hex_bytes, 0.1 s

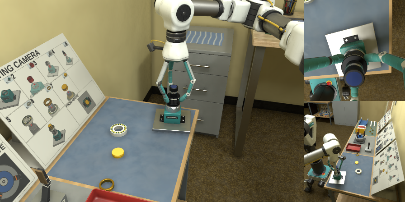R 71 478 800, 0 100 -1, 78 0 62, 40, tips 0 -27 199, 23 13 199, -23 14 199. Base. Camera 582, 0 52 85, 100 0 0

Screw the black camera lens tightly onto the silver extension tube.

806801801809804AA3DAD800800800800800800800800800800800800
